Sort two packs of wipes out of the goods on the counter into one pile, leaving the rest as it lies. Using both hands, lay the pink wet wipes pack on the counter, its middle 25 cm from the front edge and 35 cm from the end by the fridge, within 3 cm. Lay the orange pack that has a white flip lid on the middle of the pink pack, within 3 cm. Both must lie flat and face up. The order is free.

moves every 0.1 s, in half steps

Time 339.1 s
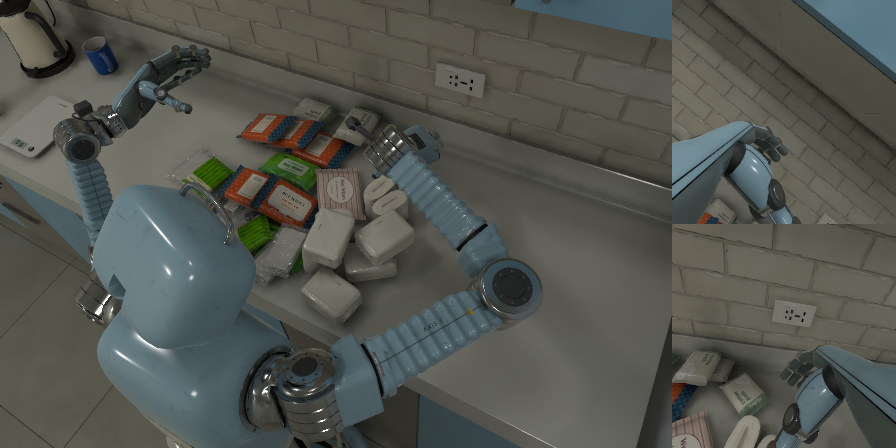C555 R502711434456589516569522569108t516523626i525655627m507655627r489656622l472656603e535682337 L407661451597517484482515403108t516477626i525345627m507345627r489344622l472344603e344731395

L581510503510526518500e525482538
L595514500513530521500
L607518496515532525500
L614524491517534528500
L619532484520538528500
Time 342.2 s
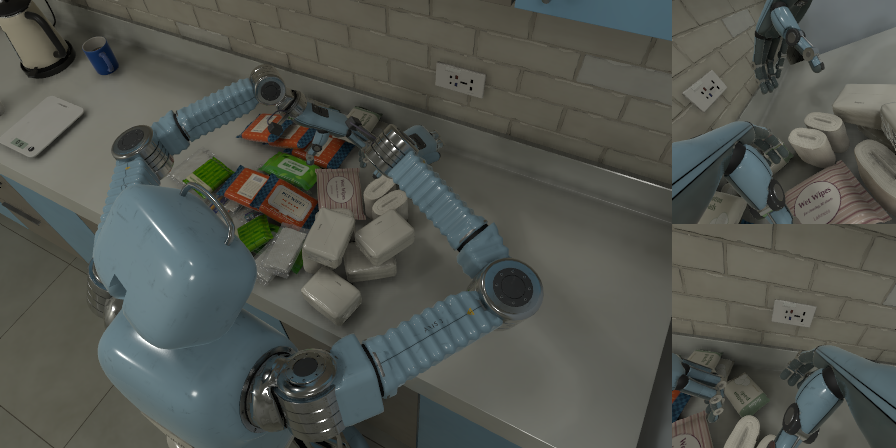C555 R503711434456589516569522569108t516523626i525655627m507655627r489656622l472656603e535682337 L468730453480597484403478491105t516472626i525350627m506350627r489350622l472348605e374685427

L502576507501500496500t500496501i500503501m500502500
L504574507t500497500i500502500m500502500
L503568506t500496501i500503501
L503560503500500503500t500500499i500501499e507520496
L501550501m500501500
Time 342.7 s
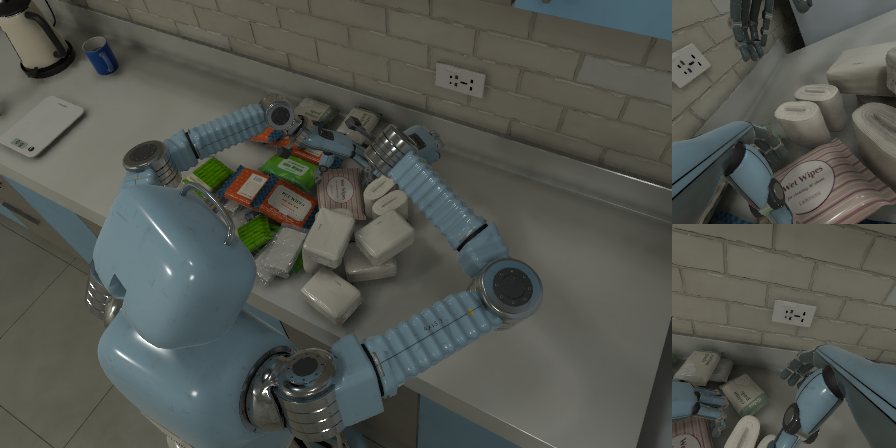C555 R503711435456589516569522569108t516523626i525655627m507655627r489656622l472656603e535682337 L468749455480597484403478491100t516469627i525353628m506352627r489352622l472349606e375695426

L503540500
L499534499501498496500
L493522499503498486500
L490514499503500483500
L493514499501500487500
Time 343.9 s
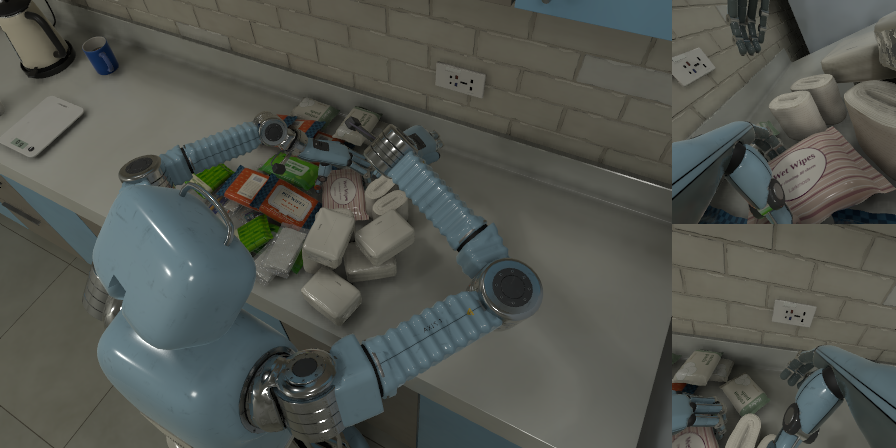C555 R502711434456589516569522569108t516523626i525655627m507655627r489656622l472656603e535682337 L468755455492599486401490490101t516470627i525352628m507353627r489352622l472349606e370702423

Lt500497500i500503500m500503500
Lt500495500i500505501m500504500
L497506500
Lm500504501r500504500l500502500
Lt500497499
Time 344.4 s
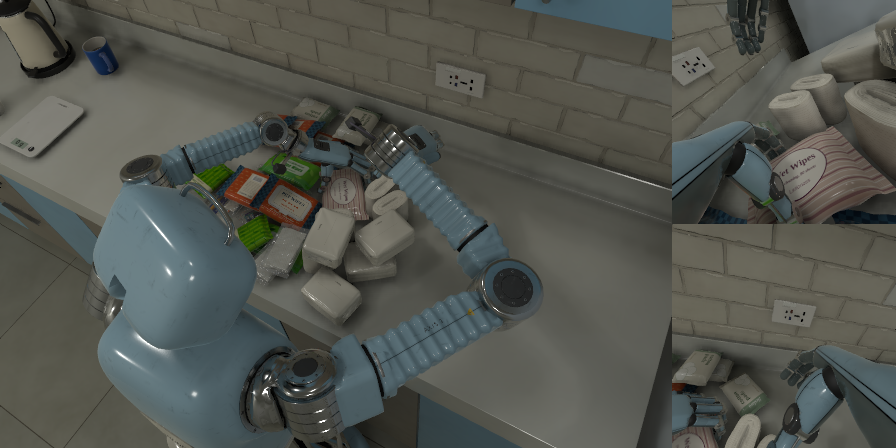C555 R503711434456589516569522569108t516523626i525655627m507655627r489656622l472656603e535682337 L468756455492599486401490490097t516468627i525356628m507354626r489357622l472356606e371702424

Lt500497501i500501500r500504501l500502500
Lt500499502l500501500
Lt500500502i500500499
hold
hold
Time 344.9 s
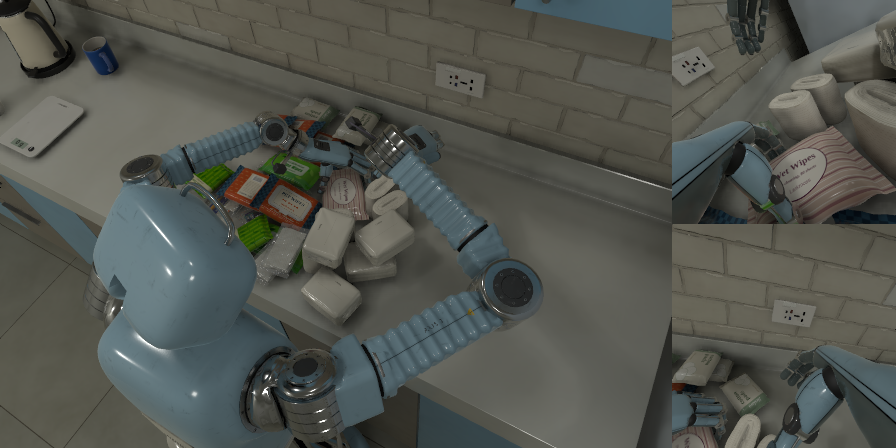C555 R503711434456589516569522569108t516523626i525655627m507655627r489656622l472656603e535682337 L468756455492599486401490490097t516468629i525355627m507354626r489359622l472358606e371702424

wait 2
Lt499500500
Lt500497501i500503501m499504501
L491506497499500504500t500491501i500507501m499506501
L489506497497500506500t500484501i499511502m499508501
L487506499499500507500t500483501i499511502m500509502r500503500l500501500
L487508499499500507500t500486500i500509502m500509502r500504500l500502500
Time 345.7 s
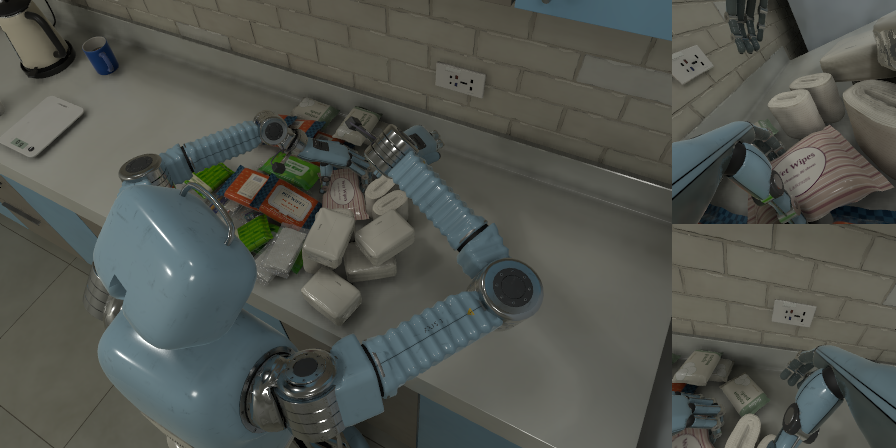C555 R503711434456589516569522569108t516523626i525655627m507655627r489656622l472656603e535682337 L467756454489598486401488491080t516457630i524363629m507359626r489359622l472359607e370701424

L487508499499500507500i500508501
L486508497499500507500t500493499m500507501r500504500l500502500
L486510497499500507500t500493500
L486510497499500507500t500490500i500510500m500510501r500505500l500502500
L486510497497500509500t500489500i500511500m500511501r500508500l500505500
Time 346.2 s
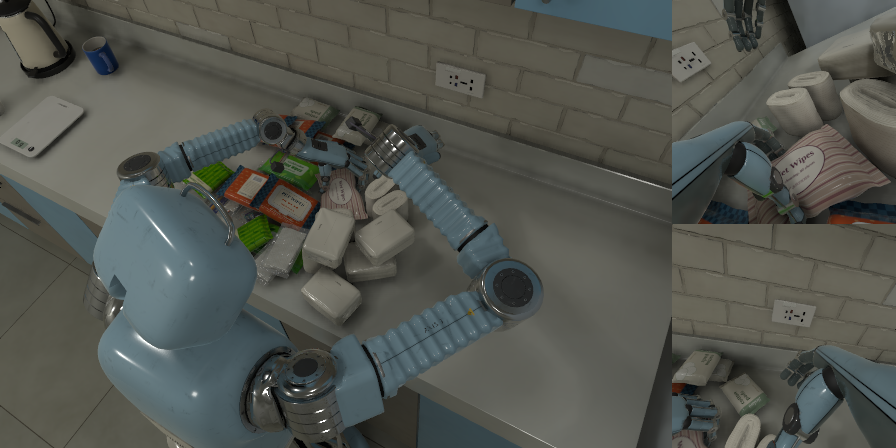C555 R503711434456589516569522569108t516523626i525655627m507655627r489656622l472656603e535682337 L465755454486598486402485491070t517451629i524367629m507363626r489362622l473362607e370700424

L484510499497500509500r500508501l500506499
L484510499t500489500i500510500m499510501r500509501l500507499
L486510497499500507500t500488499i500510499m499510500r500508500l500506500
L486510497497500509500t500488499i500510499r500507500l500505500
Lt500487499i500510499m500508501r500507500l500506500
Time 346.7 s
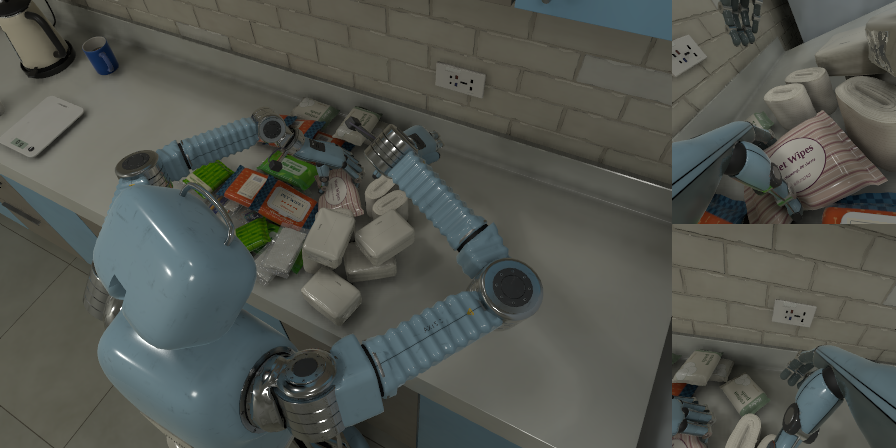C555 R502711434456589516569522569108t516523626i525655627m507655627r489656622l472656603e535682337 L463756454482597484402481491050t517442628i524377627m506376626r489374622l472371606e369699424

L493508499t500487499i500511499m500509501r500508500l500509500
Lt500487499i500511500m500509501r500509500l500509500
Lt500483497i500514499m500514500r500513500l500513500
R500500500 Lt500489497i500510499r500513500l500512500
Lt500493498i500506500m500507500r500511500l500510500
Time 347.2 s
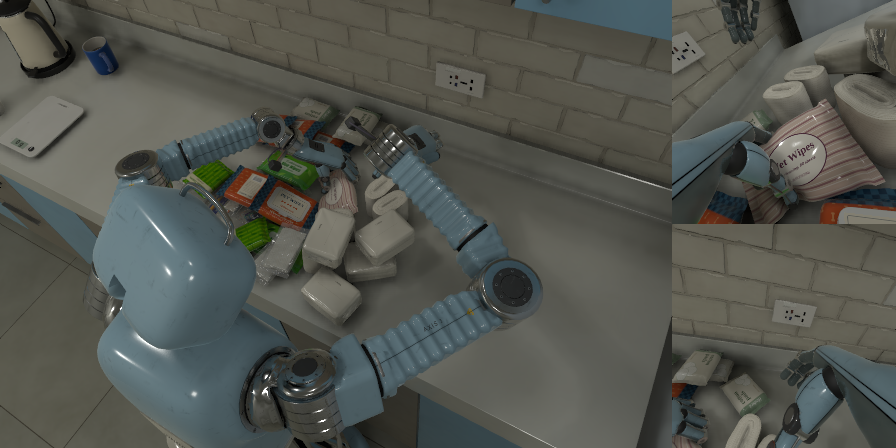C555 R502711434456589516569522569108t516523626i525655627m507655627r489656622l472656603e535682337 L462756454481597484403479491025t516432627i525391626m506391626r489391622l472389606e369699424

Lt500496499m500504501r500508500l500507500
Lt500496500
Lt500497499i500502500m500502500
Lt500496499i500503500
Lt500496499i500502500r500502500
hold
Lt500496500
hold
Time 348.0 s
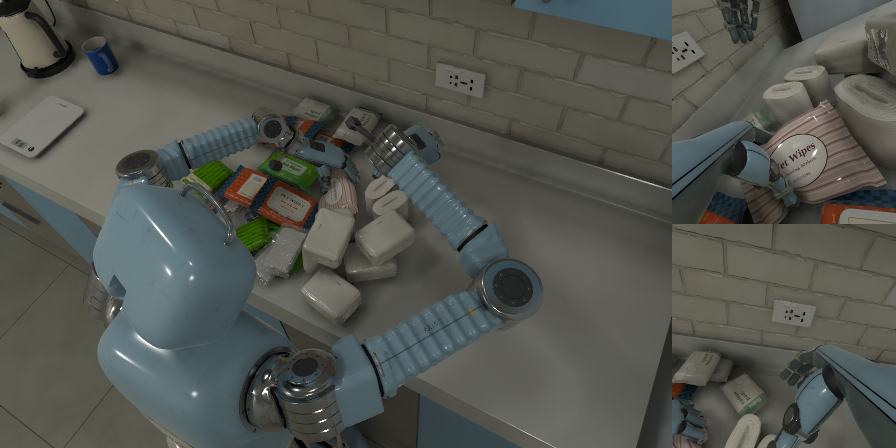C555 R503711434456589516569522569108t516523626i525655627m507655627r489656622l472656603e535682337 L462756454481597484403479491027t516435627i525390627m506393627r489396622l472394606e370699424

hold
Lt500496499
hold
Li500501500
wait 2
L499504499500500503500t500493499i500504500m500502500
L499504499499500507500t501488498i499508499m500503499
L499504499499500510500t501482497i499511498m500505499
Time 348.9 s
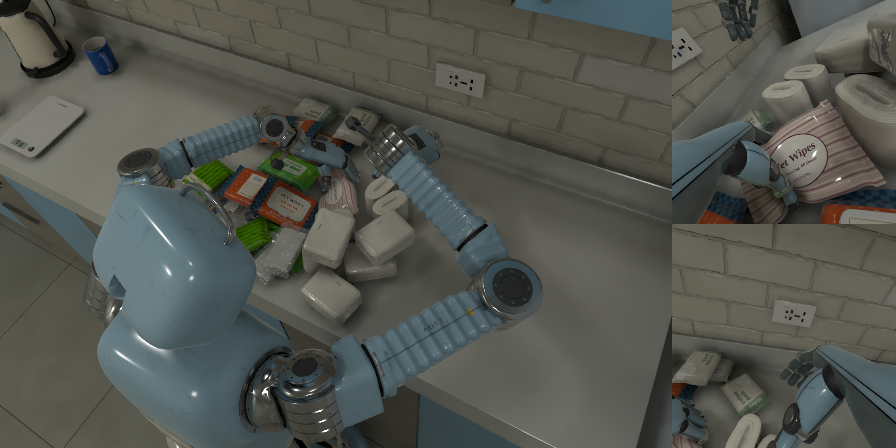C555 R502711434456589516569522569108t516523626i525655627m507655627r489656622l472656603e535682337 L462756454477596484403476491023t516432626i525392627m507394627r489396622l472394606e371698425

L497504497499500510500t501482497i499511498m500505499
L499504499500500508500m500505499r500503500l500502500
L499504499500500508500i499510499m500508499r500507500l500506500
L497504500499500510500t500492496i499507500m500506500r500507500
L497504500497500509500t500494497i500504501m500504501
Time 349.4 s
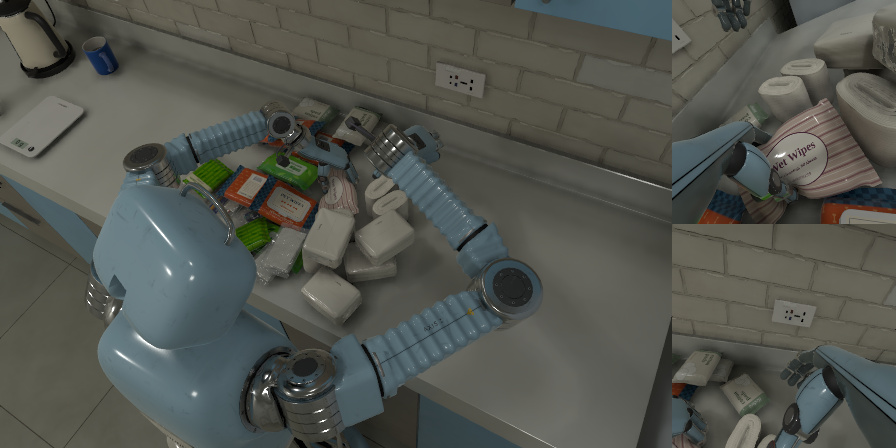C555 R502711434456589516569522569108t516523626i525655627m507655627r489656622l472656603e535682337 L462756454469594483406468491011t516426627i524398626m507399626r489401623l472399606e375696426

L499504499499500507500t500495498m500502501l500502500
L497504497500500508500t500495498i500502500
L496506499499500507500t500495499
Li500502500m500501500r500503500
Lt500494498
Lt501494498i500502500
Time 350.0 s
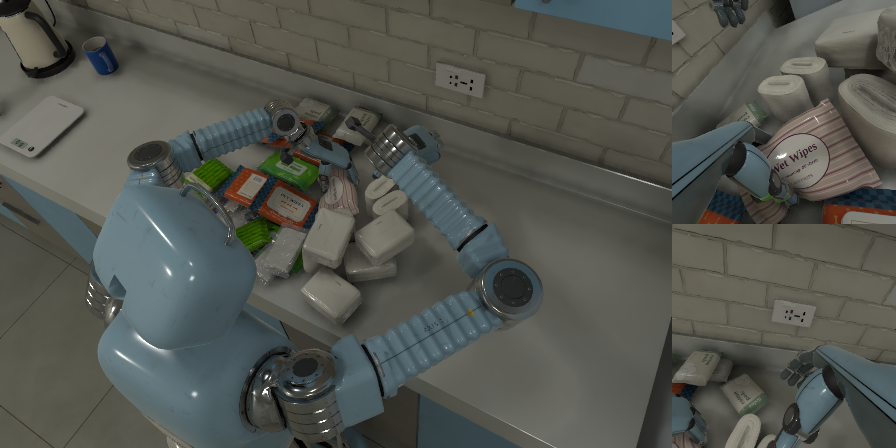C555 R502711434456589516569522569108t516523626i525655627m507655627r489656622l472656603e535682337 L462756454466592483407464491016t516430628i525397627m507399627r489402623l472401606e377695426

Lr500501499l500501500
hold
hold
Li500502500
Lr500501500
hold
hold
hold
Lt500494499r500501500
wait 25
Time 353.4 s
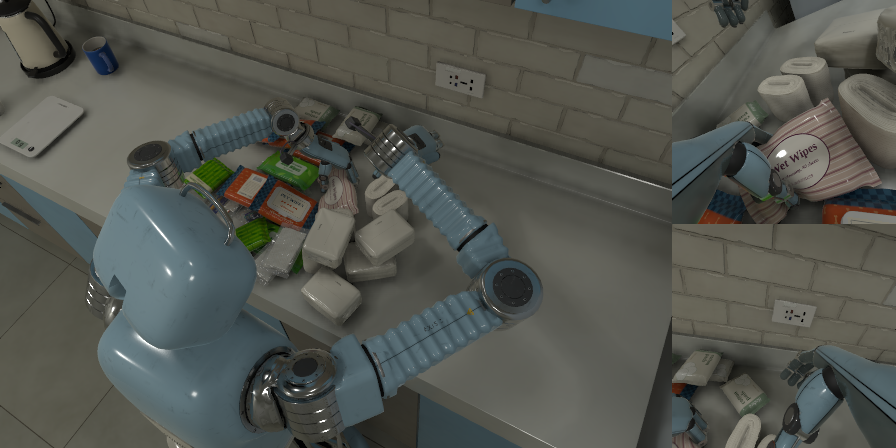C555 R502711434456589516569522569108t516523626i525655627m507655627r489656622l472656603e535682337 L462756454466592483407464491017t516431628i525397628m507399627r489401623l472401606e377695426

hold
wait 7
Rt500505500i500494500m500494500r500494500l500497503 L497506497499500507500t500492497
Rt500509502i500488500m500488500r500488500l500491503 L499506499499500513500t500488496i499506499m499503500r500502499
Rt500511501i500488500m500488500r500488500 L499508499499500513500t501483494i498509498m499505499
Rt500510500i500488500m500488500r500488500l500488500 L499508499499500513500t501480492i498512496m499507498r500503499
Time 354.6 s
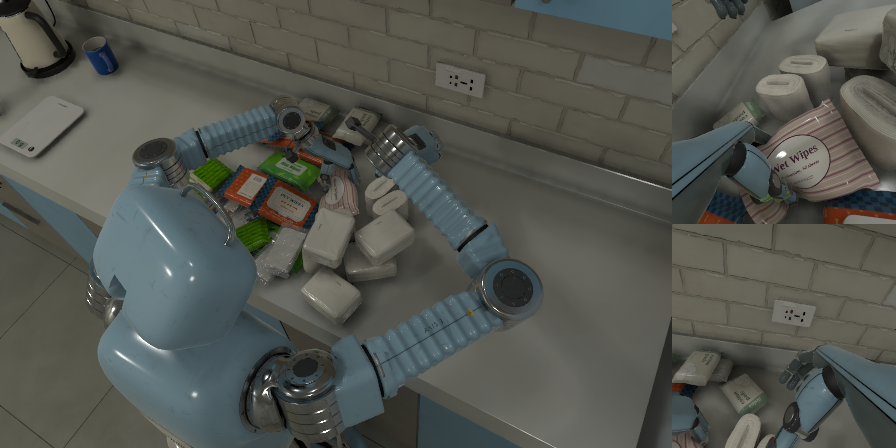C555 R503711434456589516569522569094t516533628i525643627m506643627r489644622l472646607e535682337 L462756454460590483409458491011t516427627i525399627m506400626r488402622l472401606e380694427

Rt500512500i500488500m500488500r500488500l500489499 L497508500497500514500m500506499
Ri500488500m500488500r500488500l500489499 L494508500497500514500
Ri500495500m500495500r500495500 L494508500497500514500i499508498
Rt500505498i500495500m500495500r500495500l500495500 L494508497497498514500r500503499
R499500501t500507500m500496500r500496500 L493508499497496509500
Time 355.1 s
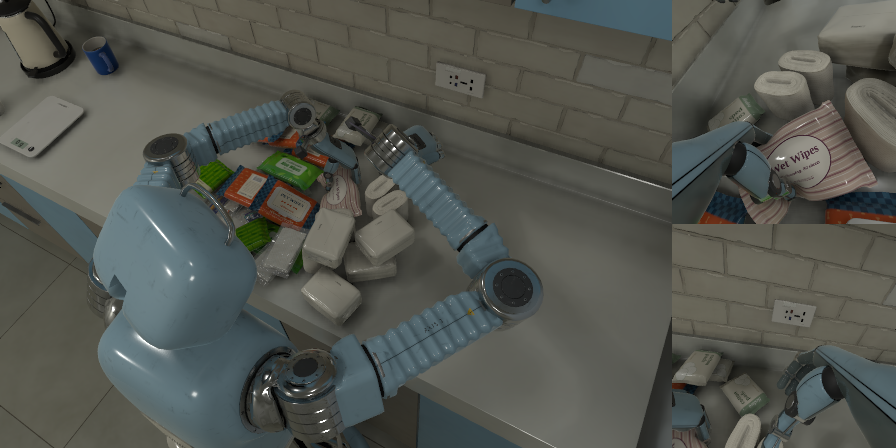C555 R503711434456589516569522569070t516543628i525630627m506630627r489630622l472632606e535682337 L463755454452586481414450491006t516423625i525400626m507401626r488403622l472401606e387692427

R494502503t500501500i500498500m500499500 L492508500496492501500i499509498
R487506507t500506501i500494500m500496500 L490504502493484493500
R482508513t500501500i500499500m500499500 L490498502490478487500
R479512519t500508500i500496500m500497500 L492494503488474483500t501486495
R476514519t500503499i500502500m500501500 L494490503488472480500
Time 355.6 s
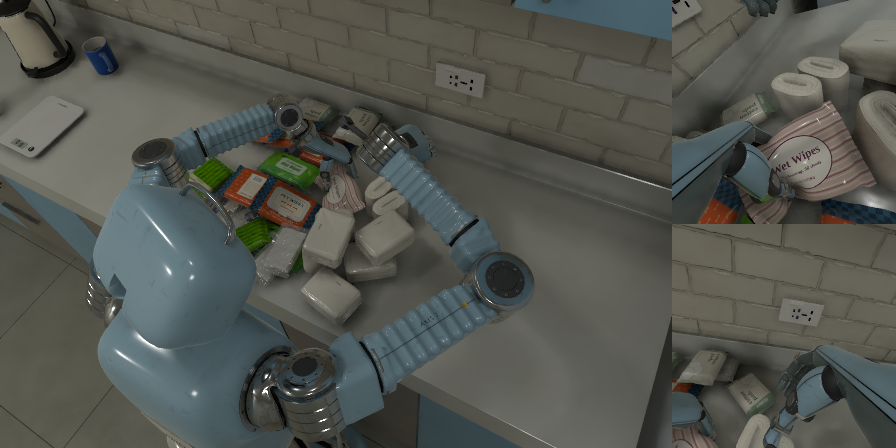C555 R498713438456589516569522569059t516550628i525625627m506626627r489628622l472631606e533683341 L462755454467589468411459479007t516423626i525400627m507401627r488403622l472401606e380694427

R473516519t500502500i500499500m500499500 L494488503491470480500t501487496i498508498e452504495
R472516520i500502500m500501500 L496490501491470480500t501489496i499507499e452504492
R472516523 L496492501490472479500t501491497i499506499m499504499r500501500e456510491
R472516523 L496490501490472479500t501491497i499505499
R472516520 L496492501490472479500t501493498i499504499m500502500
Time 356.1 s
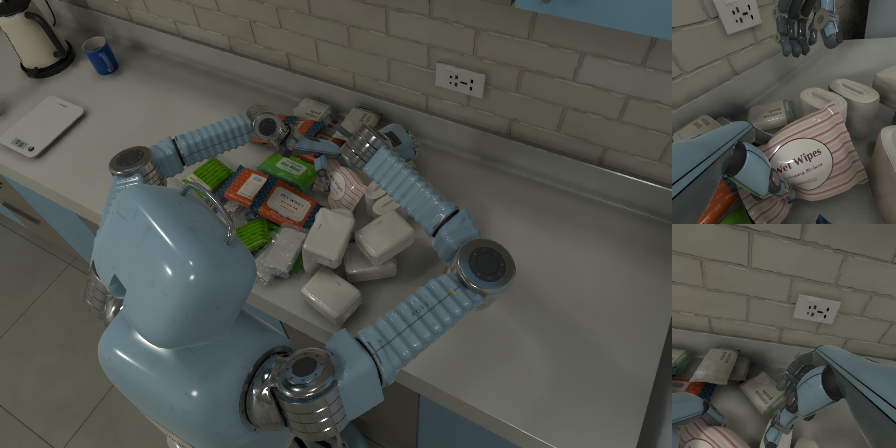C555 R491718444456589515569522569060t516551628i525627627m506627627r489628622l472631606e528686348 L462752454495589454414473457009t516425627i525399627m506401627r488403622l472401606e367696424

R473514519 L494492500490472479500
R479512516 L494494500490474479500
R483510512 L494496500493476482500m500503499
R487506507 L497496500493482487500
R493504504 L499496499494488492500t501491497i499506499
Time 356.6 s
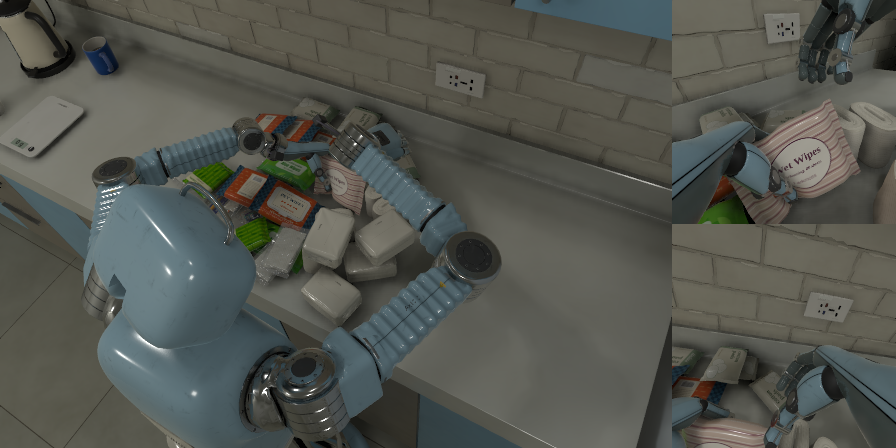C555 R486721448456589516569522569060t516551628i525627627m506627627r489628622l472631606e524687353 L462751454519584449421482441010t516425627i525398628m507400628r488403622l472401606e358699421

Ll500501500
hold
hold
Li500505498
hold
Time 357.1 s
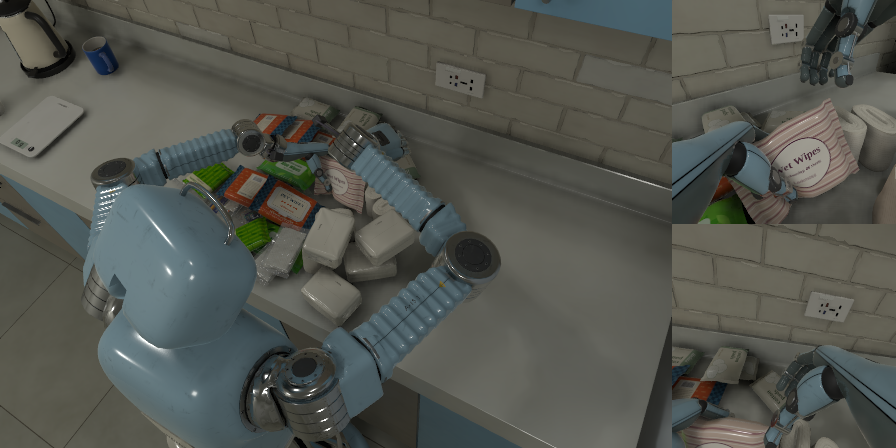C555 R486721448456589516569522569060t516551628i525627627m506627627r489628622l472631606e523688353 L462751454520583449422482440009t517425627i525398628m507400628r488403622l472402606e357700420

hold
hold
hold
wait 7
Ri500499500m500499500r500499500l500499500
R500508494506500500500t500504500i500495500m500495500r500495500l500495500
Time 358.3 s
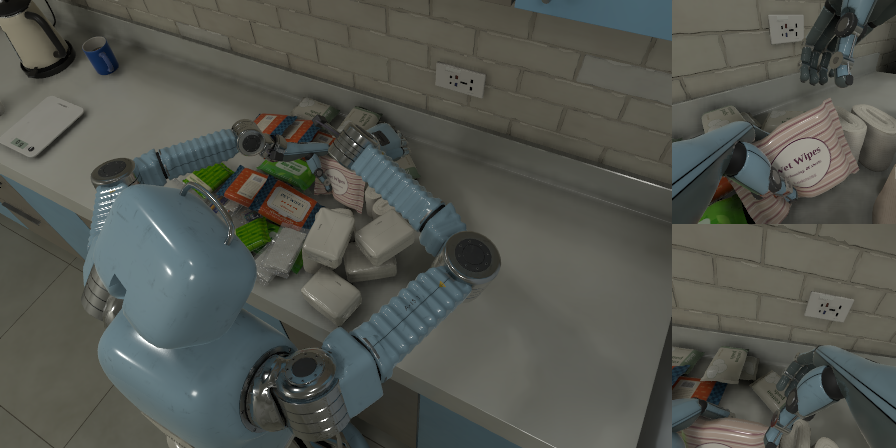C555 R486721448456588516569521569059t516551628i525626627m506627627r489627622l472630606e523688353 L462751454520583449422482440009t517425627i525398627m507400628r488403622l472402606e357700420

R498518490508502500500
R497532483513504501500t500504500i500495500m500495500r500495500l500495500e512526479
R491542480516504501500t500504499i500495500m500495500r500495500l500495500e514532474
R484546485513502501500i500495500m500495500r500495500l500495500e501538484
R476542493506502500500t500504499i500495500m500495500r500495500l500495500
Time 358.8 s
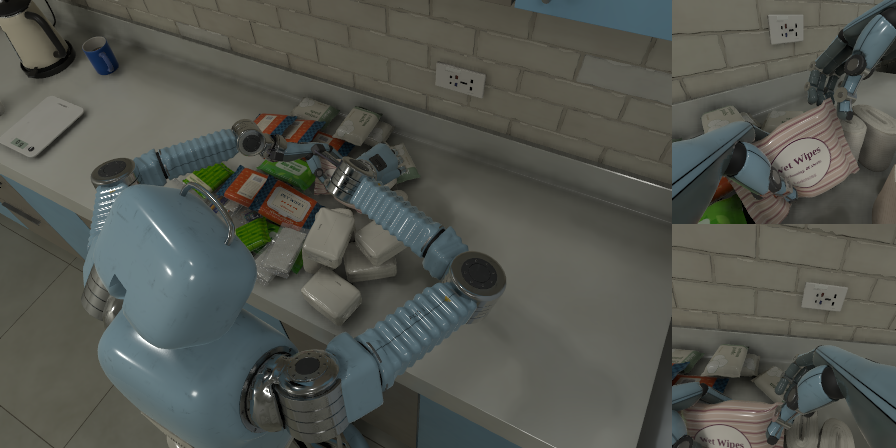C555 R483731445457586527571514569044t516558627i525618627m506618627r489619622l472622606e526696348 L462751454520583449422482440009t517425627i525398627m507400628r488403622l472402606e357700420

R470538502t500505499i500495500m500495500r500495500l500495500 Li499506499
R470536505500500500500t500505499i500495500m500495500r500495500l500495500 Li499505499
R476530502t500505499i500495500m500495500r500495500l500495500
R483524500t500505499i500495500m500495500r500495500l500495500
R492516500t499505502i500495500m500495500r500495500l499495500 Lt500490496i499506498
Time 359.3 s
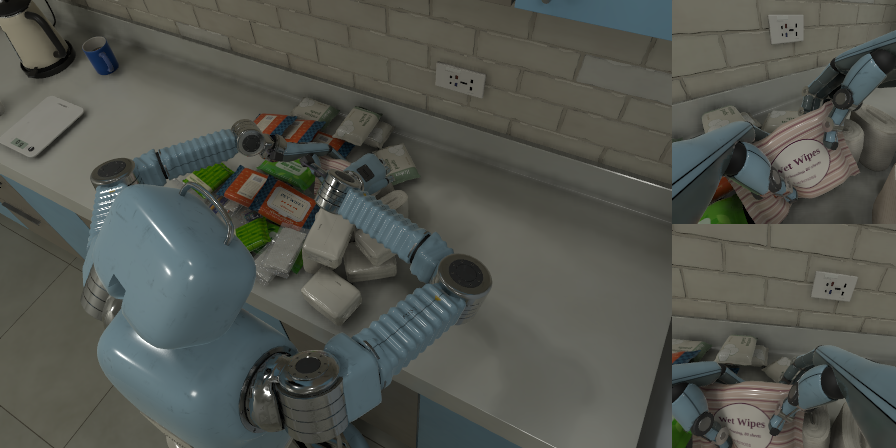C555 R477738446457586528571513569028t517567626i525611627m506611627r489611622l473615606e521701351 L462751454520583449422482440010t517425627i525398627m507400628r488403622l472402606e357700420

R496510499t500505500i500495500m500495500r500495500l499494501 Lt501489496i499507498m500505499
Rt500506499i500495500m500495500r500495500l499494501 Lt501487495i499508498m500505498r500502499
Rt500506498i500495500m500495500r500495500l499494501 L501498499t501486495i499509498m499506498
Rt500503501i500495500m500495500r500495501l499495500 Lt501485494i499510497
Rt500499501i500500499m500495500r499496501l499495500 Lt501485494
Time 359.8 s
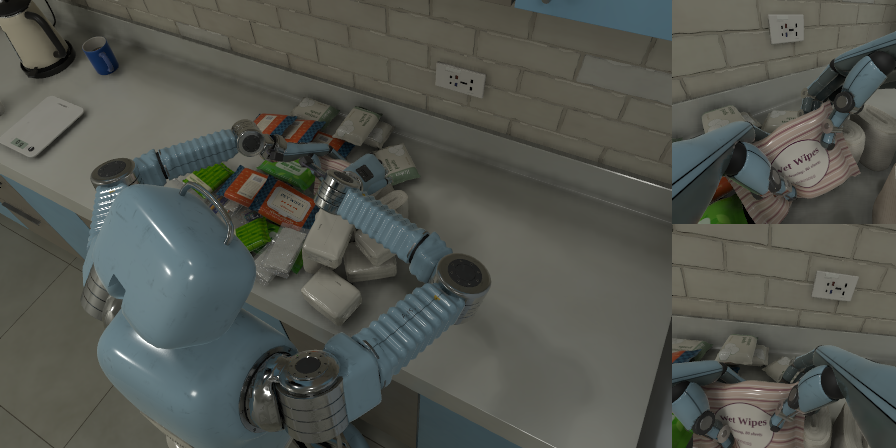C555 R477738446458586528571512569019t516570628i525607628m506604628r489604622l474607606e521702351 L462751454520583449422482440006t516422626i525400627m506400627r488404622l472402606e357700420

Rm500495500r499496500l499495500 Lm500506498
Rm500495499r500495500l499495500
Rm500495499r500495500l499495500
Rm500495499r500495500l499495500
Rm500495500r500496500l499495500
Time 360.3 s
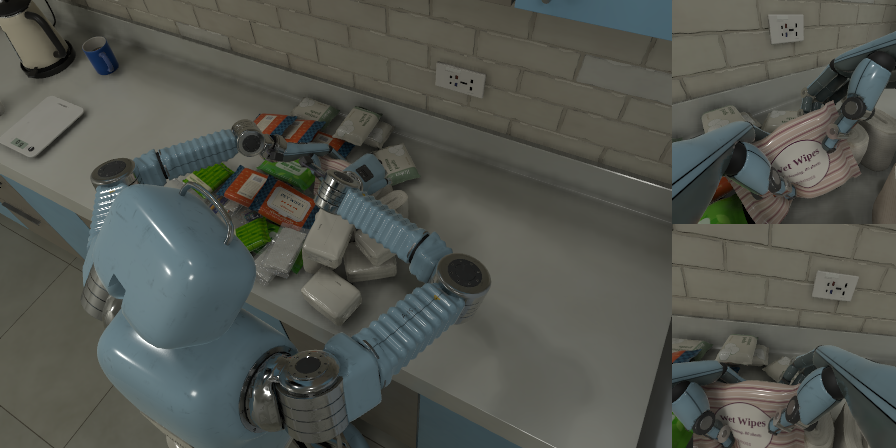C555 R477738446457586528571513570021t516567628i525609627m506600627r489597622l474600606e521702351 L462751454520583449422482440005t516421626i525400627m506400627r488404622l472402606e357700420

Rt501508498i499497500m500499500r500502500l499502500
Rt501514495i499493500m500498499
Rt502521492i499488498m500493498r500501501l499501501
Rt501519493i499489498
Rt501515494i499490498r500497500l498497501
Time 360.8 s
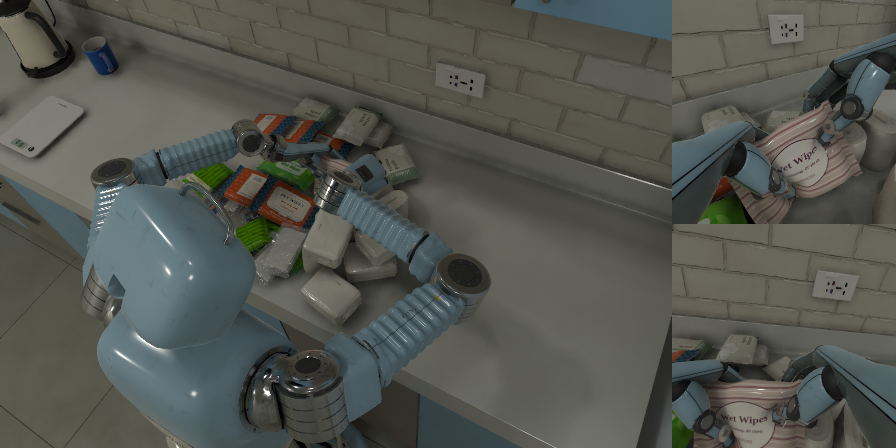C555 R477738446457586528571513570006t516579625i524602627m507599627r489598622l474600606e521702351 L462751454520583449422482440005t516421626i525400627m506400627r488404622l472402606e357700420

Rm499492498
Ri499492498r500498500l499498500 Lt501491497i499506499m500504499
Lt500495498i499504499m500503499r501501500
Rt501511496l499499500
Li499504499
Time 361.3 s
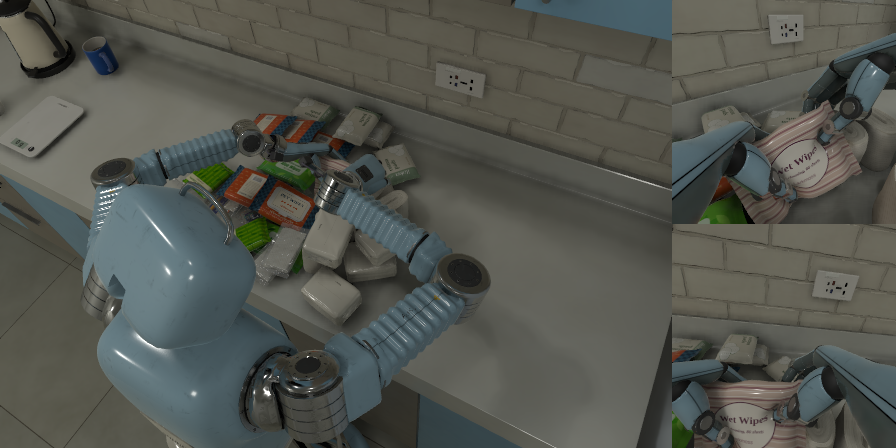C555 R477739446457586528571513569004t516579625i524601627m506599627r489595622l474599606e521702351 L462751454520583449422482440009t516425627i525399627m506400627r489403622l472402606e357700420

Lr500501500
Lt501491497i499505499
Lt501489496i499506498m500504499
Lt501490497
Lt501489496
Lt501488495i499507498m500505498
Lt501486495i499508498
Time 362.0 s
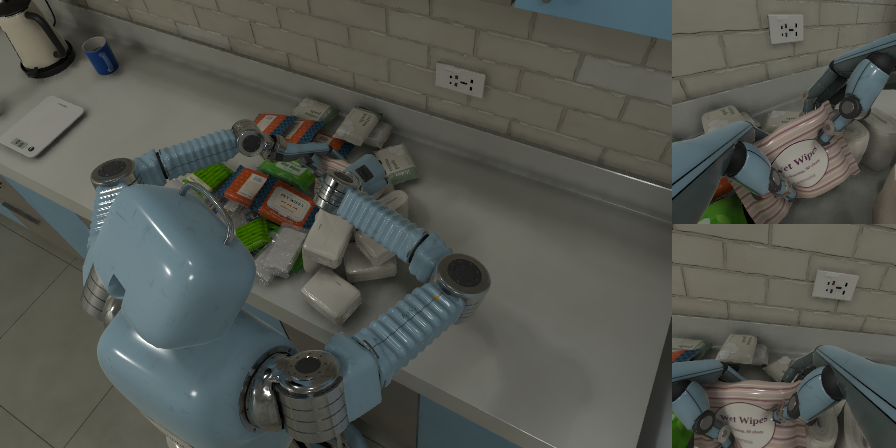C555 R477739446457586528571513569004t516579625i524601627m506599627r489595622l474598606e521702351 L462751454520583449422482440007t517423626i525400627m507400627r489403622l472402606e357700420

Lt501486494i499509497m499506498r500502499
Lt501485494i499510497
hold
Lm500506498
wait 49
R501492499 L500482500
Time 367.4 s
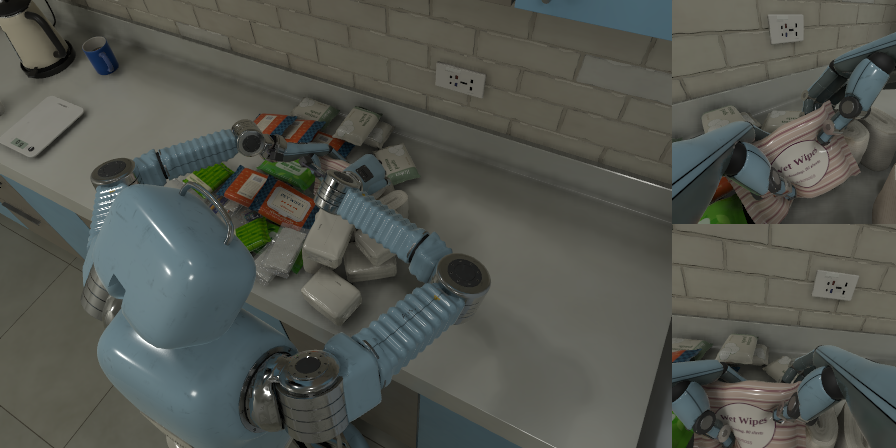C555 R477739446457586528571513569004t516580625i524601627m506599628r489595622l474598606e521702351 L462751454520583449422482440005t516422626i525400627m506400627r489403622l472402606e357700420

R503472500500500503500 L503464500
R504446499e511468503 L504438501500498503500
R507424498501498504500e513454504 L506418500
R511414497500498506500e514452500 L508408497500500503500
R515416493500498506500e517454494 L514410491499500504500
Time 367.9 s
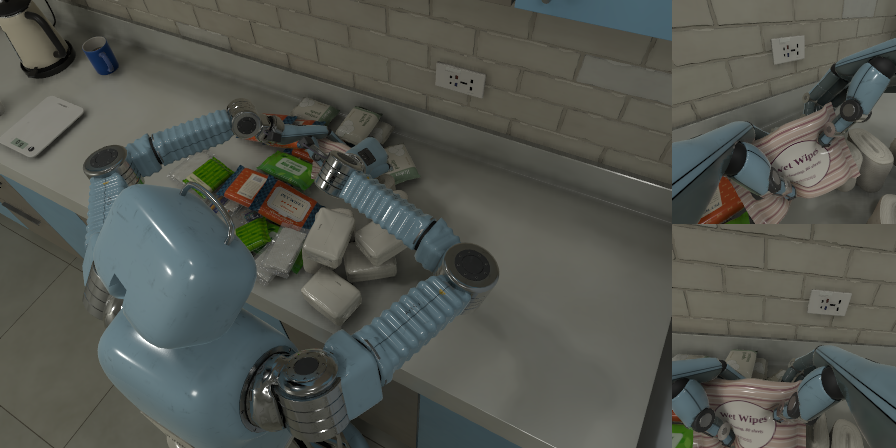C555 R478723446454585528570515570003t516580625i524601627m506599628r489595622l472598606e524693352 L463734454519584449423481439005t516422626i525401627m506400627r489403622l472402606e357691423

R536430474500498506500 L534426471500498506500
R557450455499498507500 L554444453500498506500
R573478437499496507500 L568470435499498507500
R580500429500496506500 L575492428499498507500e560488516
R580510427500498506500 L578504425500498506500e565494513
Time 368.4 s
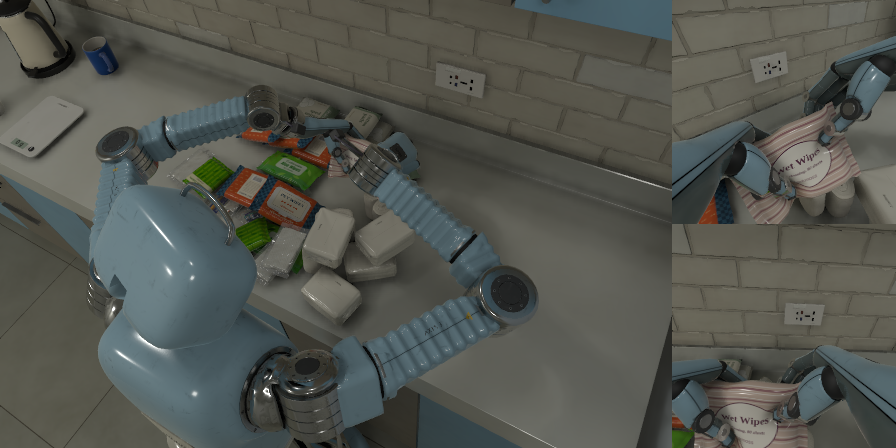C555 R494712433449582526567519572003t516580625i524601627m506599628r489595622l472598606e535688335 L478723441514585449426475438005t516422626i525401627m506400627r489403622l472402606e368684427

R580510427497498506500 L577504427499498504500e571502510
R580512427497496506500 L575504425499498504500e579502507
R578512428499496507500 L575504425500498506500e583502503
R580510427500498506500 L578502425500498506500e588496499
R580510427500498506500 L578504425499498504500
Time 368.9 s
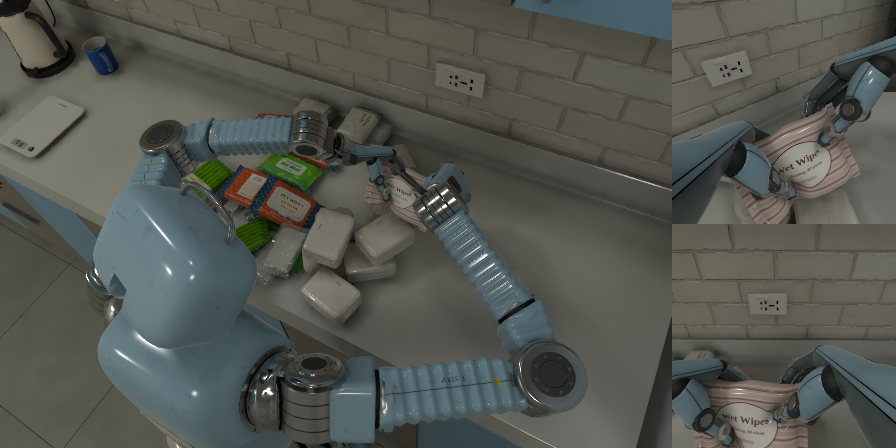C555 R515715413444579525564523573003t516580625i524601627m506599628r489595622l472598606e543684303 L499724420511585449429471436005t516421626i525401627m506400627r489403622l472402606e391684428

R578510428499498507500 L575504425499498504500
R577510430497498506500 L574504427501498504500
R575514428499498504500 L572506428501498504500
R571520430500498506500 L568512430500498503500
R564530434 L563524433500498503500
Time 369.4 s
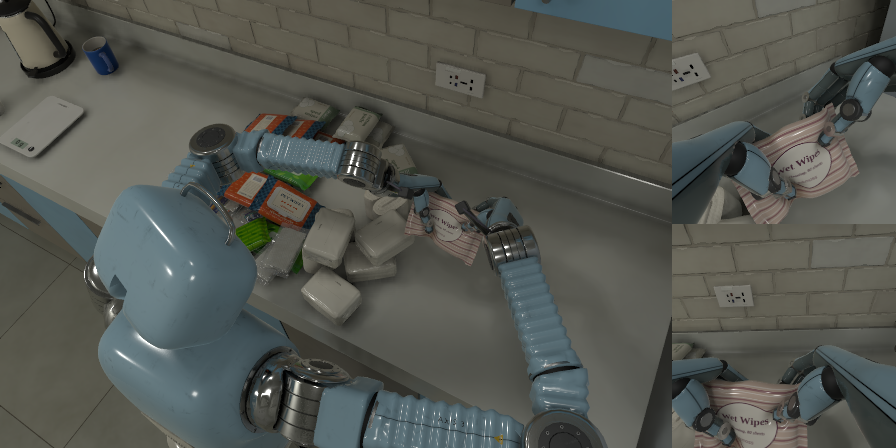C555 R536718393438575523561527574003t516580625i524601627m506599628r489595622l472598606e539673278 L519727400507586449431467435005t516421626i525401627m506400627r489403622l472402606e417684421

R554540438499498501500 L553536437500498503500e569510464
R543550444499498501500 L540546444e550516468
R532558450499500501500 L529554450
R521564456 L521562456
R514568460 L515564462
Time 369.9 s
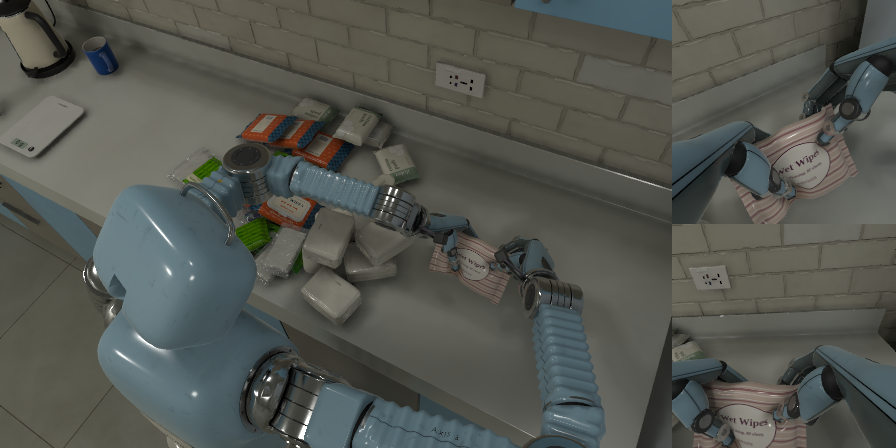C555 R547733378437574523560528575003t516580625i524601627m506599628r489595622l472598606e535667269 L530741385506586449433466435004t516421626i525401627m506400627r489403622l472402606e430690412

R509562467 L511560472
R505554477e501514499 L507550479
R501540490 L503536489
R499526499 L500526497
R499514499
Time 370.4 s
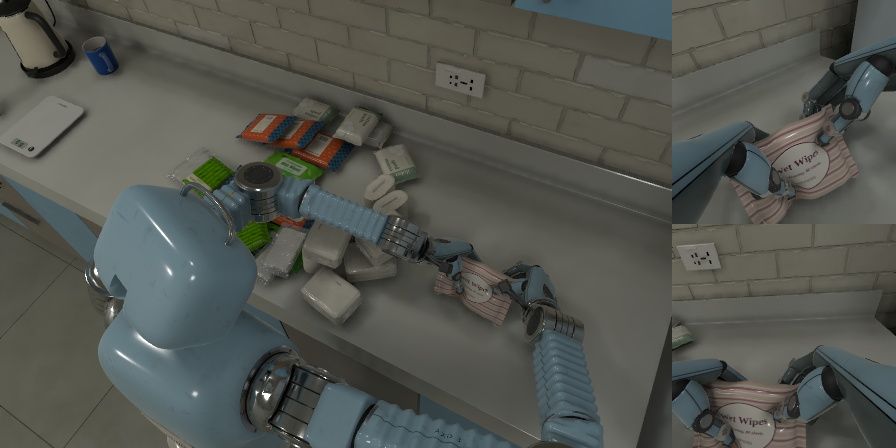C555 R549746373437574522560528575003t516580625i524601627m506599629r489595622l472598606e536672268 L532754380506586449433466434004t516421626i525401627m506400627r489403622l472402606e432698408

L499502501
hold
hold
hold
hold
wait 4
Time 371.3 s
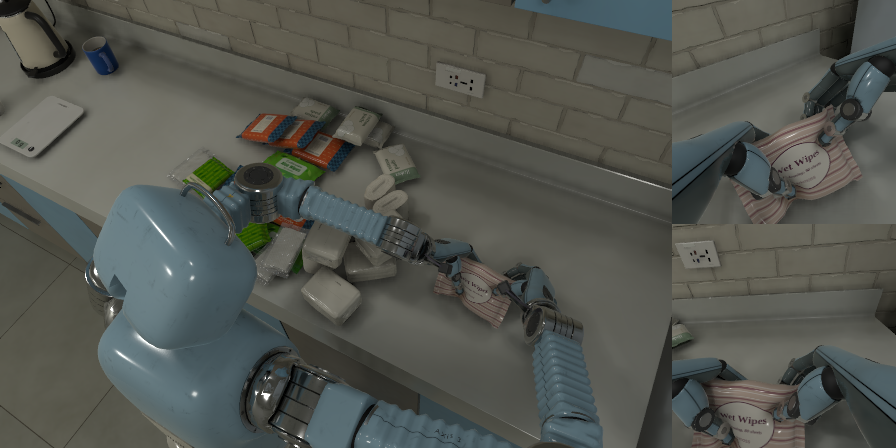C555 R549746373437574522560529575003t516581625i524601627m506599629r489595622l472598606e536672268 L532754380506586449432466434004t516421626i525401627m506400627r489403622l472402606e432698408

hold
hold
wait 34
L500500500500498500500t501491497i499505499m500504499r500499500l500498501
L500498500t500503501i499494500m500493500r500489501l500488501
L499496501500500500500t500517503i500481501m500482500r500483502l501482502
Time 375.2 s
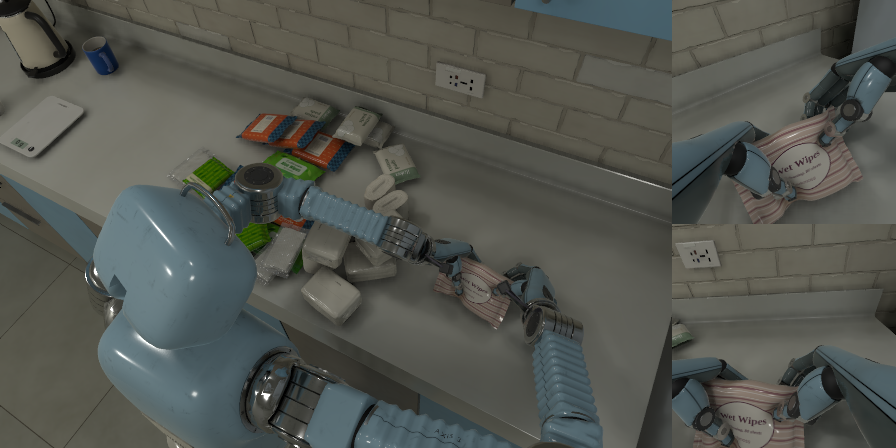C555 R549746373437574522560529575003t516581624i524601627m506599629r489595622l472598606e536672268 L532754380506586449433466434013t516425627i525396628m506395628r489396623l472395607e433698408

L499494501t500520501i500480500m500484500r500479500l501481499
L499486507t500517499i500482499m500484499r500482499l501487499e496486507
L497476514t501511498i500488499m500492500r500490499l500489499
L496460521t500505500i500496500m500496500r500497500
L495450526t499504501i500502500
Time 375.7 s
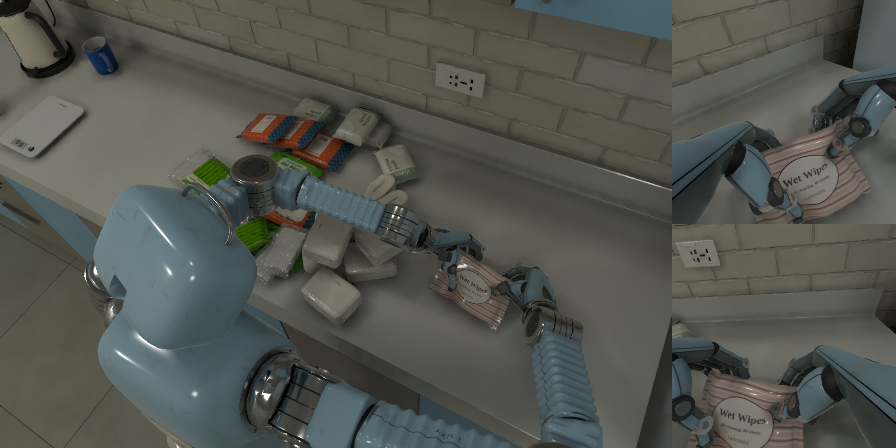C555 R549746373437574522560529575003t516581624i524601627m506599628r489595622l472598606e536672268 L531747384506586449433466434055t516447630i525375627m506377627r489377623l473375607e432694410

L496454524t500498499
L496460518
L495450523500498500500
L492430528499496501500e493456513
R503500503497500503500 L485416530499490501500e489446514
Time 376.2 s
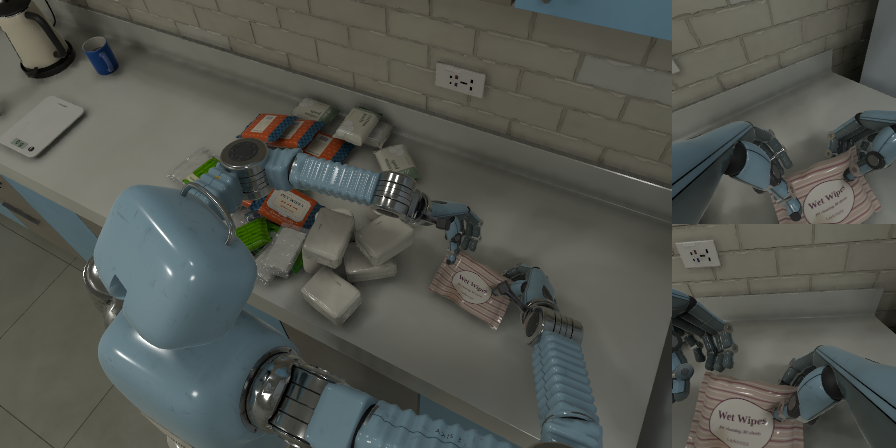C555 R549746373437574522560529575002t516581624i524601627m506599628r489595622l472598606e536672268 L530732391507586449435465432050t516443628i525377627m506377627r489377623l473374607e429686413

R509502508492500509500 L478410529497486500500e486446514
R514506514483500514500 L464416534496480501500
R516510518478502520500 L448428545494474503500
R516512518475502523500 L433454552493468504500
R514514517475500523500 L422476558493466504500
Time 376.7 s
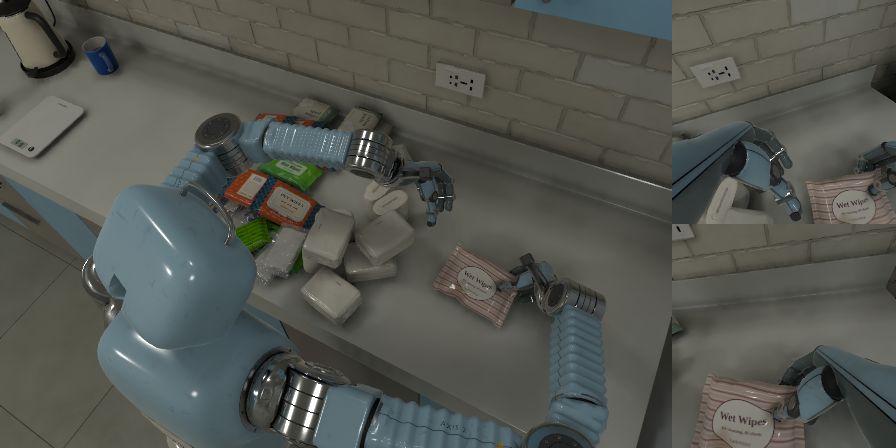C555 R553749376424564509553553567003t516581624i524601627m506599628r489595622l472598606e539682276 L517713402519584448454461420050t516443628i525377627m506377627r489377623l473374607e421675419

R513516515475500523500 L416492561492466503500
R512516514476502522500 L412498562492466503500e433494526
R510512510482502516500 L412498562492464506500
R506506506489500509500 L419498555492466506500
L451500533496480504500
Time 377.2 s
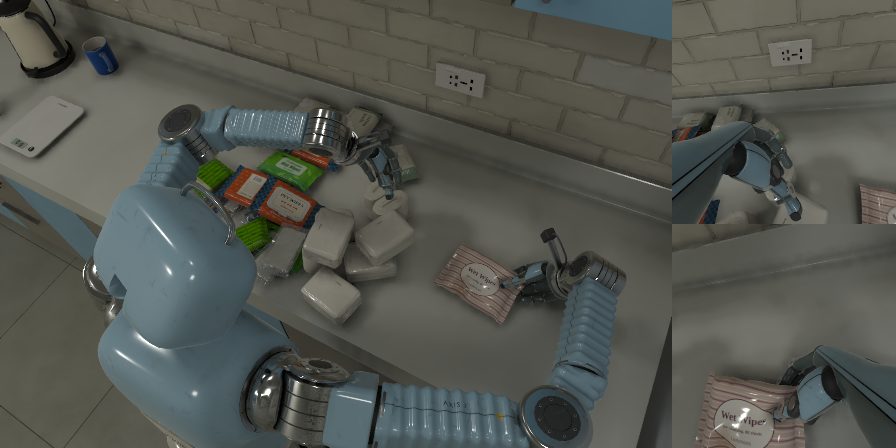C555 R555752379415552500543571556003t516581624i524601627m506599628r489595622l472598606e542690291 L496712418533581451481454413050t516443628i525377627m506377627r489377623l473374607e403674426

R500500500 L482502510
hold
L500502500
L499500501500500500500
hold
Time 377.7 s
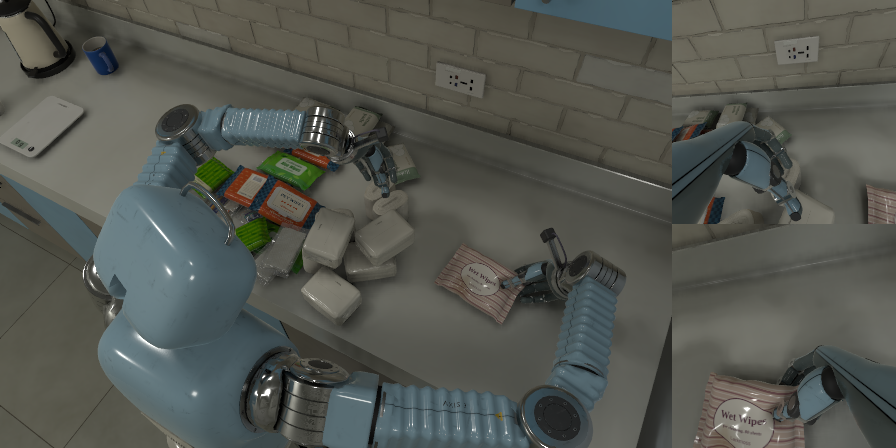C555 R555752379415553500544570556003t516581624i524601627m506599628r489595622l472598606e542690291 L495712419532581451482454413050t516443628i525377627m506377627r489377623l473374607e401674426

hold
hold
hold
hold
hold
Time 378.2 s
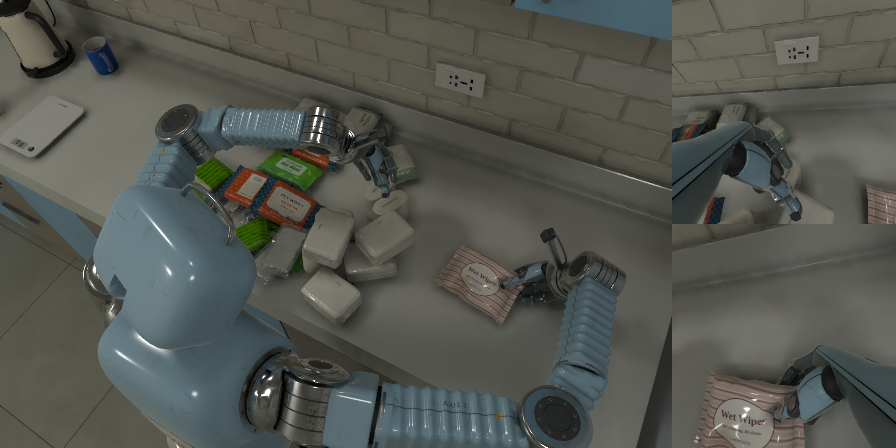C555 R555752379415553500544570556003t516581624i524601627m506599628r489595622l472598606e542690291 L495712419532581451482454413050t516443628i525377627m506377627r489377623l473374607e401674426

R500494500t501507498i499495499m500495498r500502500l500502500 L461498526497484500500
R501488501t500495502i500505500m501506499r500506501l499512501 L424496552494470503500
R499488504t500485504i501517501m501518500r500522501l499522501 L410496561492466503500
R501496504t500480502i501519500m500516500l500516500 L413498558492464503500e431492505
R509500508500498497500t500481500i500516499m500517499l501513499 L413502552493464504500
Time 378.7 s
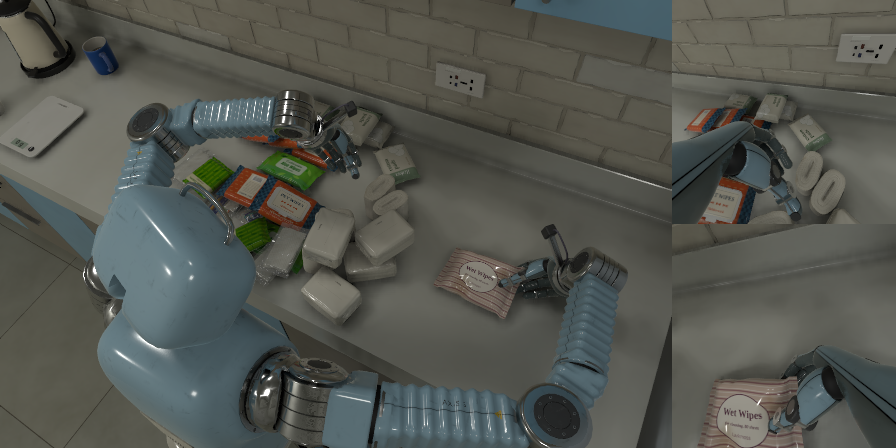C555 R555750380415553500544570556037t516564628i525620628m507615628r489612624l472618607e542690292 L476711433544579457508449414050t516443628i525377627m506377627r489377623l473374607e388673428

R514502514500496494500t500487499i500510499m500509499r500509499l501509499 L412508545493466504500
R520502522500496492500t500495500r499509499 L410514538493466504500
R526502525501494490500r499511499 L409520531493466504500
R527502526503492489500t500502498r499512499 L410524524493466504500
R526504525503492489500i500498500r499511499 L411528517493468504500
